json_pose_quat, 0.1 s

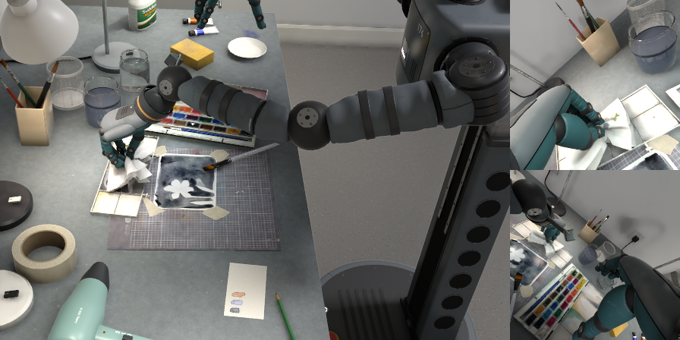R 434 -158 255, 0 0 -100, 100 0 0, 96, tips 15 -12 123, 21 106 124, 4 106 125, -13 107 122, -28 104 102. L 639 -5 48, -2 -6 -100, -99 15 1, 0, tips 15 -37 125, 22 -50 126, 4 -48 126, -12 -47 122, -28 -49 110. Camera 536 1103 956, -11 -76 -65, -99 7 8
{"right": {"position": [0.434, -0.158, 0.255], "rotation": [0.001, -0.707, -0.707, 0.001], "gripper": 0.096, "thumb": [0.015, -0.012, 0.123], "index": [0.021, 0.106, 0.124], "middle": [0.004, 0.106, 0.125], "ring": [-0.013, 0.107, 0.122], "little": [-0.028, 0.104, 0.102]}, "left": {"position": [0.639, -0.005, 0.048], "rotation": [0.029, 0.650, -0.759, 0.018], "gripper": 0.000, "thumb": [0.015, -0.037, 0.125], "index": [0.022, -0.050, 0.126], "middle": [0.004, -0.048, 0.126], "ring": [-0.012, -0.047, 0.122], "little": [-0.028, -0.049, 0.110]}}

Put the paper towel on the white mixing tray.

{"right": {"rotation": [0.000, -0.707, -0.707, 0.001]}, "left": {"position": [0.639, -0.004, 0.033], "rotation": [0.027, 0.653, -0.757, 0.021], "thumb": [0.022, -0.081, 0.098], "index": [0.018, -0.023, 0.111], "middle": [0.005, -0.036, 0.118]}}
